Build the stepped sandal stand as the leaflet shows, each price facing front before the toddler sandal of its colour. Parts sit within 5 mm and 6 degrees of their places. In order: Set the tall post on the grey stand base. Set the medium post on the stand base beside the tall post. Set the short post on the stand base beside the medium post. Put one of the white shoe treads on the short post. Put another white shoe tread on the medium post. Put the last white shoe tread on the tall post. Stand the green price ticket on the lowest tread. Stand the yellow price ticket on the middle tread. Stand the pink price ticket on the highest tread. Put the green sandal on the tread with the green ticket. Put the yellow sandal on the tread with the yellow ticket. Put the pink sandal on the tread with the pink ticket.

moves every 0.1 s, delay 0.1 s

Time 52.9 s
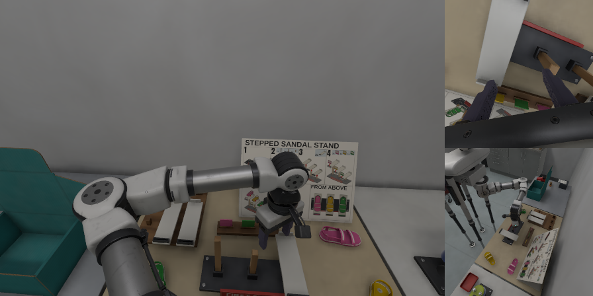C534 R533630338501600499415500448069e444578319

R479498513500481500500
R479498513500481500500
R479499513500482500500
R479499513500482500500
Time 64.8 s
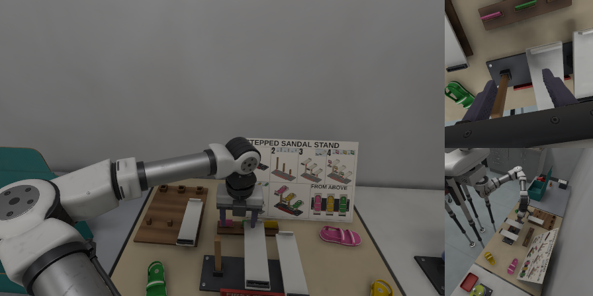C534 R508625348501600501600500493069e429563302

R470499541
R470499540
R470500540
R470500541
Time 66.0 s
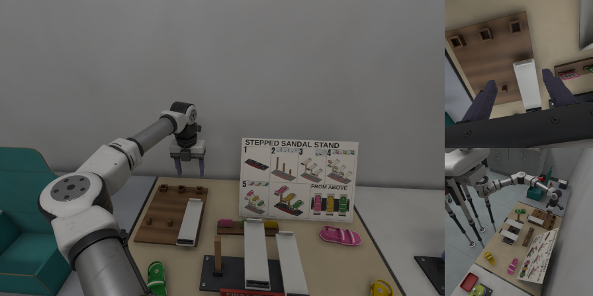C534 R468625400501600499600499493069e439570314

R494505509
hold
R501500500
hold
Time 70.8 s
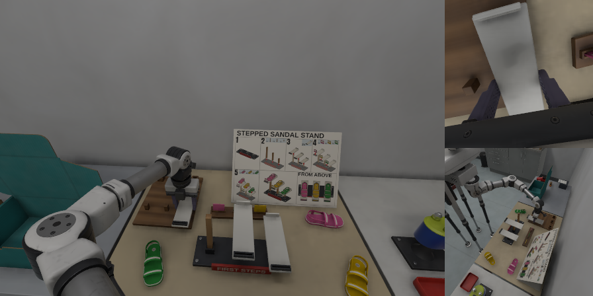C534 R463659389500600500600500492057e430585306

R500475500500500500490
R500464499
R502456497
R504452493
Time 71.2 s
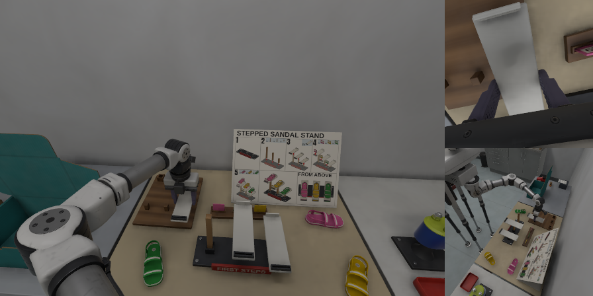C534 R463649388500600500600500492057e429580305

R507450489
R511452482500499500500
R516457476
R520466468
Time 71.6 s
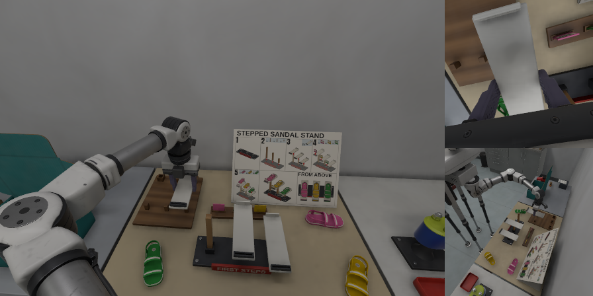C534 R467628384500600500600500492057e428569301

R525474462e492486483
R527481459e491490482
R528486458500500500500
R528491457
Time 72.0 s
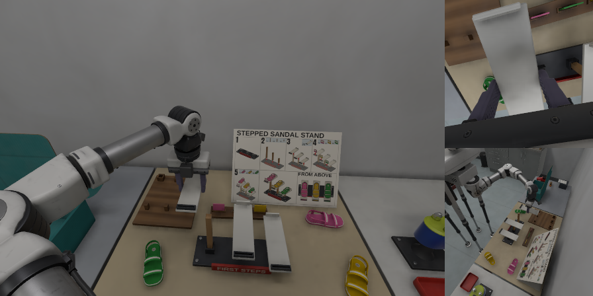C534 R477616368500600501600500493057e424561294

R527495460
R520504471
R512511482
R505509492
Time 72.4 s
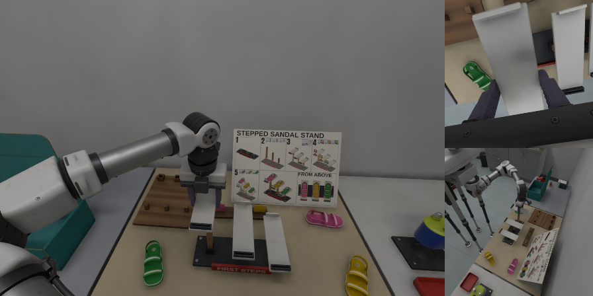C534 R488614352500600501600500493057e422558289

R502503498
hold
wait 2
R500500500
hold
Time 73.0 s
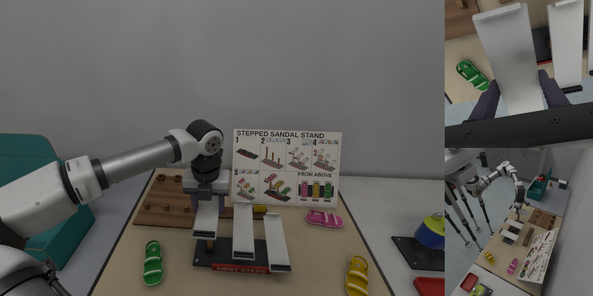C534 R489616350500600501600500493057e422559289

R499500500
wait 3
R500501500500499500500
R500503500499499500500
R500505499498499500500
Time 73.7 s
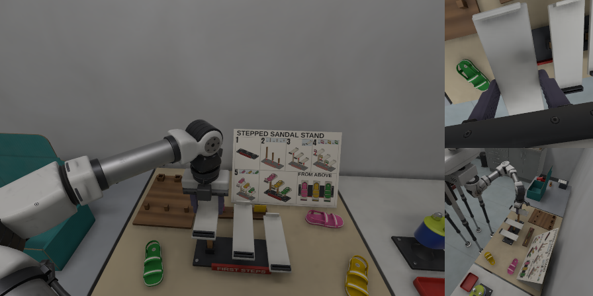C534 R489616350500600501600500493057e422559288

R500506499498499500500
R500506500
R500505500
R500505500
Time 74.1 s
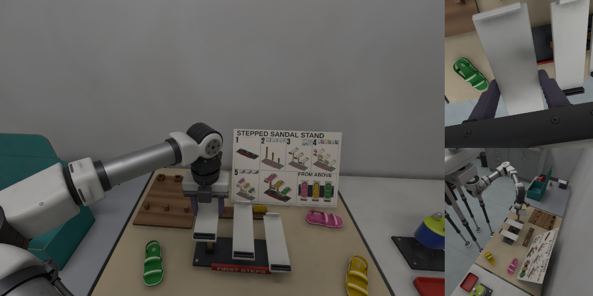C534 R489619350500600498600500494057e422560289

R500505500
R500505500
R500506500
R500506500
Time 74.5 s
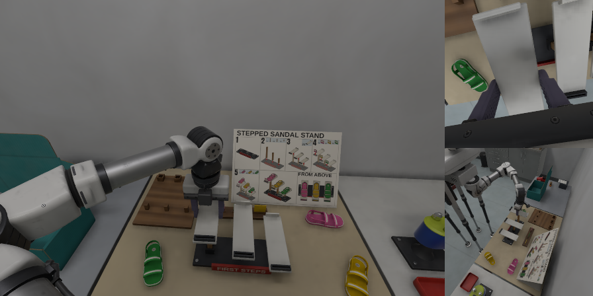C534 R489621350500600499600500494057e422561290

R500505500
R500504500
R500504499
hold
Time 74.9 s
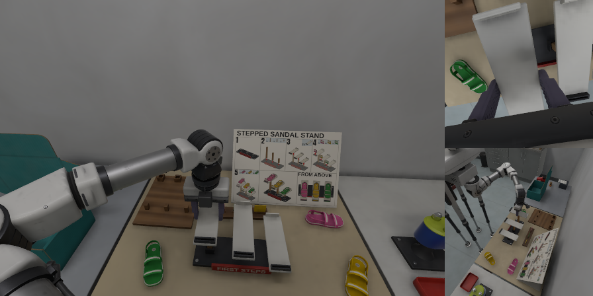C534 R489623350500600499600500494057e422562290

hold
R500500501500500500500
hold
R500500500
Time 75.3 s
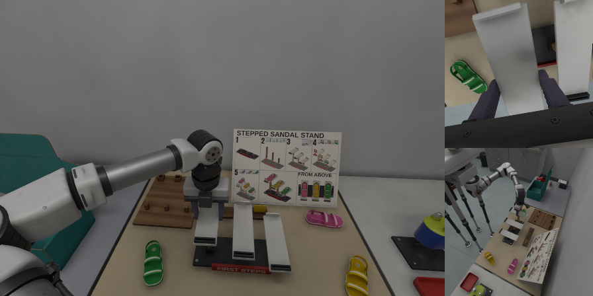C534 R489623350500600499600500494057e422562290

hold
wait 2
R500501500500500500512
hold
hold
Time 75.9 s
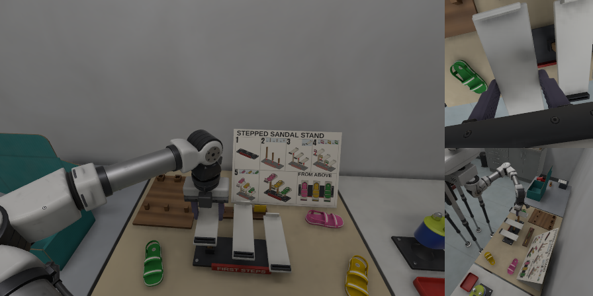C534 R489623350500600499600500494057e422562290

hold
R500499500
R501493500500498500500
R502484501499496500500
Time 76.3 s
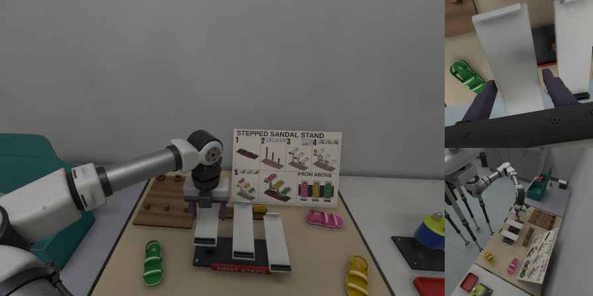C534 R489623350500600499600500495069e422562289

R509480503499491501500
R518481506500485501500
R526488508500482500500
R530496509500481500500
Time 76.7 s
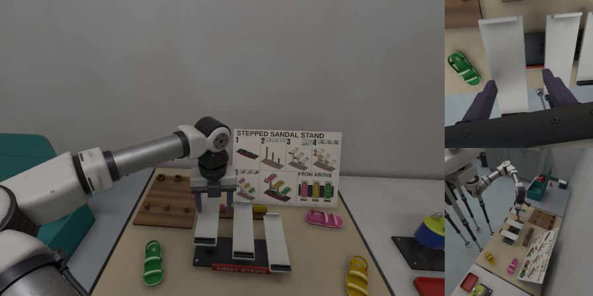C534 R494615352500600499599500512069e425556292

R531502511500480500500
R530504515500481500500
R525505520500481500500
R519505525500480500500
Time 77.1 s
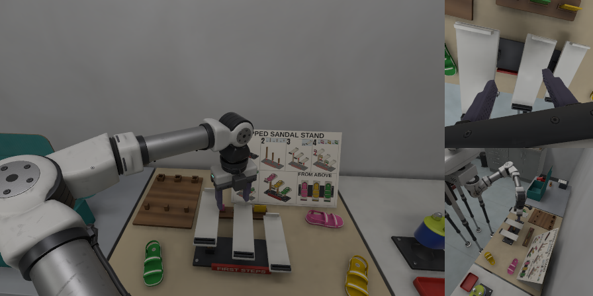C534 R507616358501600499592500540069e434553303

R513505530500480500500
R508505532501481500500
R503505533501481500500
R499506533500481500500
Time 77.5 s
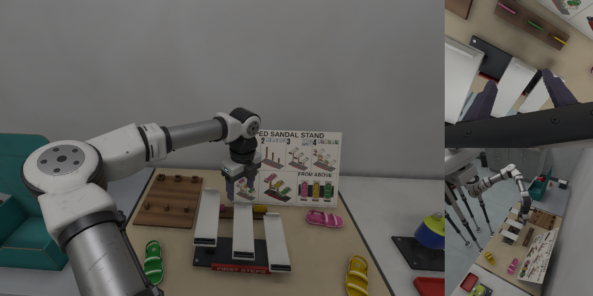C534 R512618370501600499576500565069e442552311

R498509532500481500500
R498513530501481501500e512510513
R497519527501480501500
R498524523500480500500
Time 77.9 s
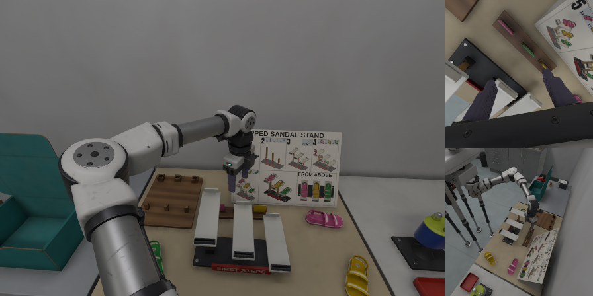C534 R511622384500600499554500584069e449555318

R499528518500481500500
R499531513500481500500
R499532509501481500500
R500531505501481500500
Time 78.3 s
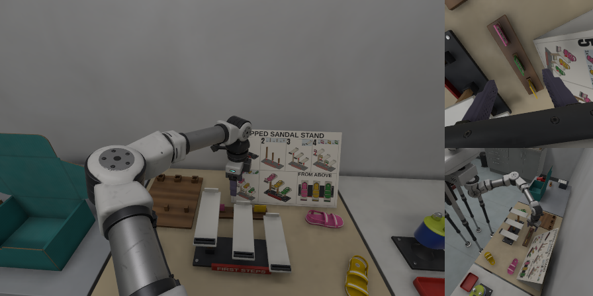C534 R511635391501600499527501596069e453562322

R500527503500484500500
R500522501500487500500
R500514500500492500500
R500505500
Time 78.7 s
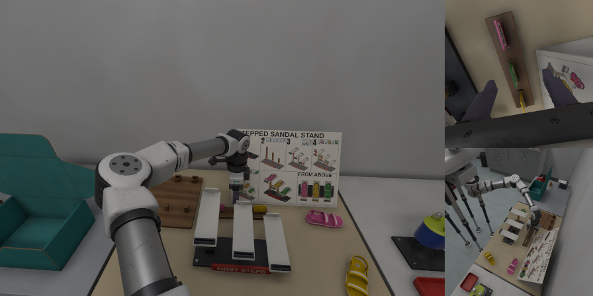C534 R511646392501600500505500600069e454567324

hold
hold
hold
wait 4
R505507495500500501461
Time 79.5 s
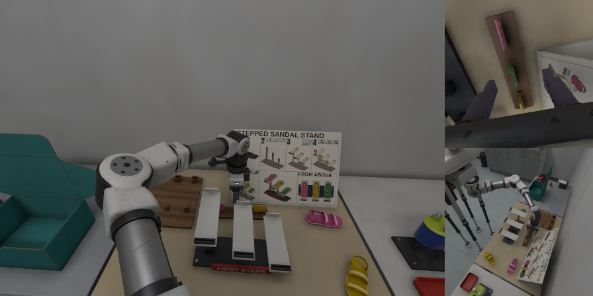C534 R511647392501600500504500600069e454567324

R509515491
R510521491500501501500
R508523493
R505520495
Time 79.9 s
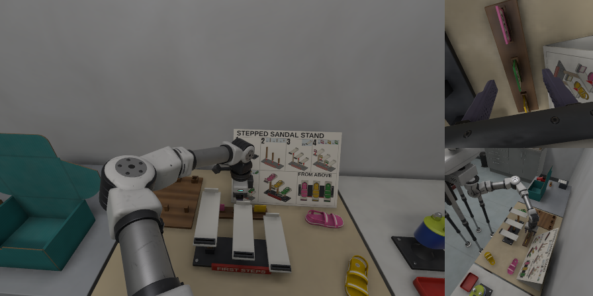C534 R514653389500600500505500600062e455569325

R502515498
R500508500
hold
hold
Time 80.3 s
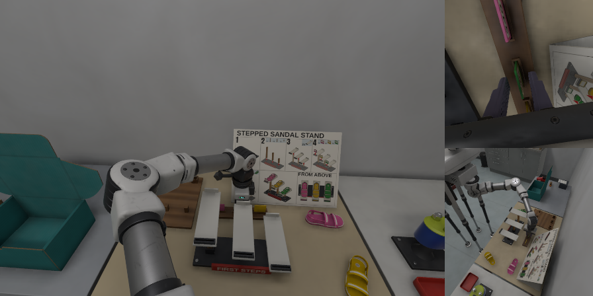C534 R515659388499600500505500600030e456572326

R500500500
R500500500500500500470
hold
hold
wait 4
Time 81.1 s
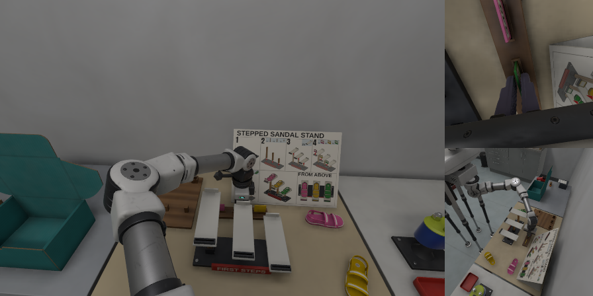C534 R515659388500600500505500600003e456572326

hold
R500498500
R500489500500502500500
R500478500501505500500
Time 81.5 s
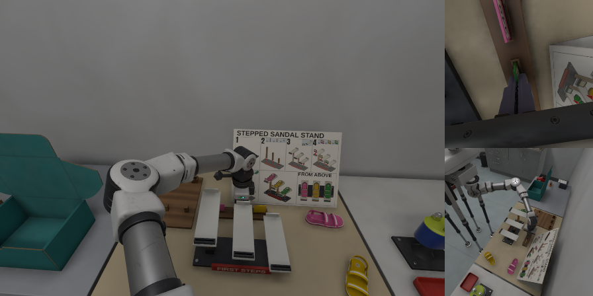C534 R515658388500600500505500600002e456572326

R499472500501511500500
R499470499500517501500
R500468499500519501500
R500468499500519501500
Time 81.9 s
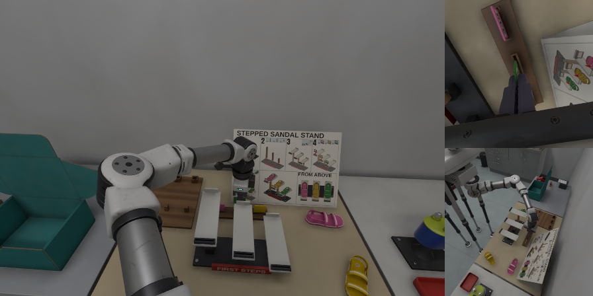C534 R515647388499600501520499598002e455566325

R500468499500519501500
R500468498500520501500
R500468497501520501500
R500468497501519501500
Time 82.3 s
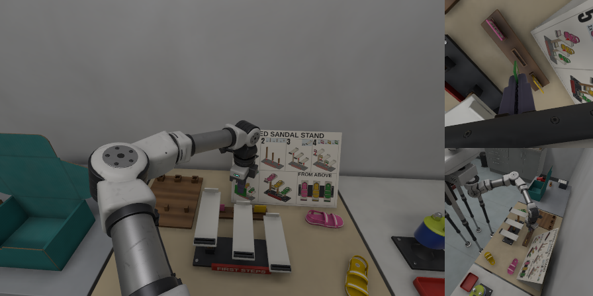C534 R515633388498600501548500588002e454560323

R501469496500519501500
R501469496500519501500
R501468495501519500500
R501468494501520500500e495493494
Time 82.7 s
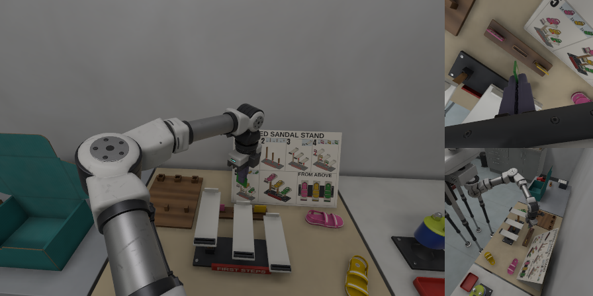C534 R515619386497600503571500570002e453554320

R502469492501520501500e494502497
R503470491501519501500e494503497
R502471488501519501500
R502472486501519500500
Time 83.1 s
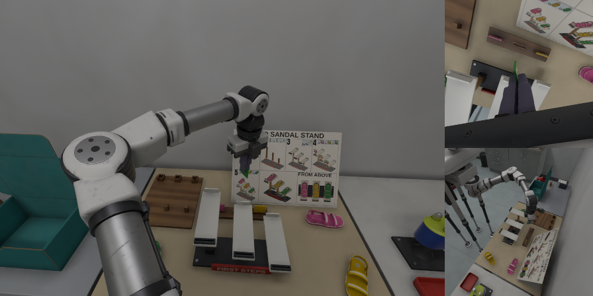C534 R516606383497600506589500546002e451552318

R504474482501519500500
R505477479501519500500
R505483475501520500500
R506488472500520500500
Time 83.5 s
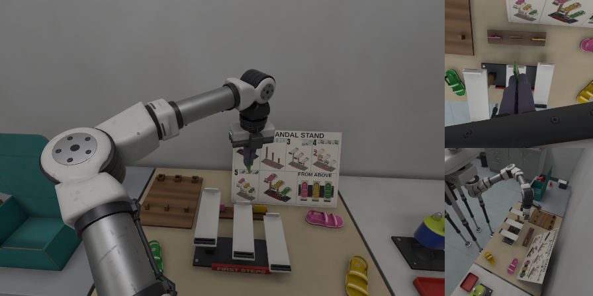C534 R518594375499600508598499519002e448548314

R506494470500519500500
R507499469501519500500
R508501469501519500500
R508500469501519500500
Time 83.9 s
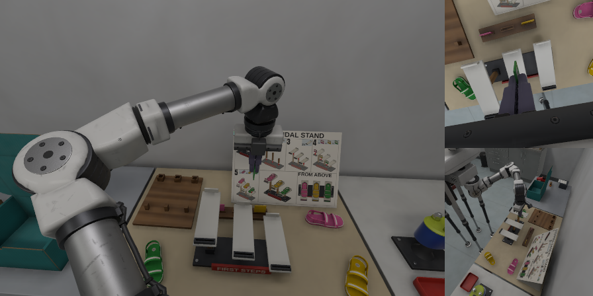C534 R521591362501600510599500489002e443548310

R509500469500519500500
R509500469500520499500
R510500469501520499500
R511500470501519499500
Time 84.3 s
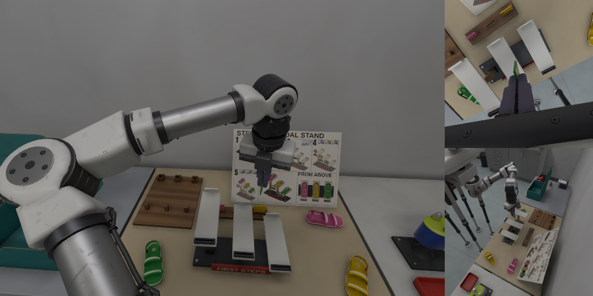C534 R524591349505599510592500461002e440550308

R513501470500519500500
R514503471500519500500
R514510475500519499500
R512518479500519499500e499511505
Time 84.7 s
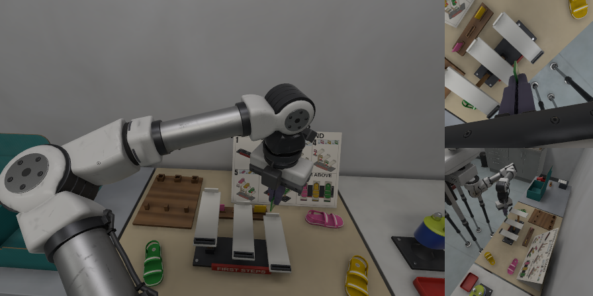C534 R530592336508599510577500436002e439552308

R509525485500520499500e498515505
R507529489501520499500
R505530492501519498500
R503531494500519498500
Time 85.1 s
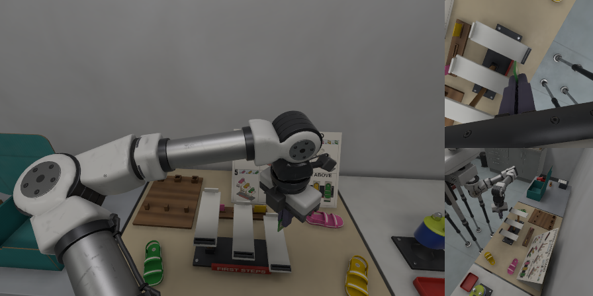C534 R534602329512599508554500416002e439559311

R502531495500519499500
R503531496500519499500
R502532497500520499500
R501532498501520499500
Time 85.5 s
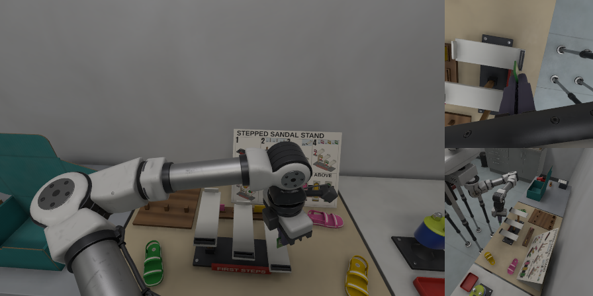C534 R536615326515599504528499404002e438570313

R501530498501518498500
R501528498500517499500
R501525499500513499500
R500520500500508499500
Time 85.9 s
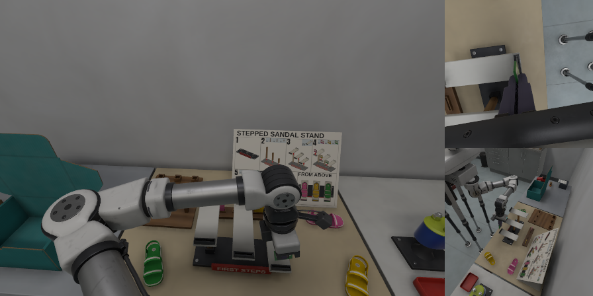C534 R536629325517598499500499400002e437580313

R500511500
R500503500500501500500
hold
hold
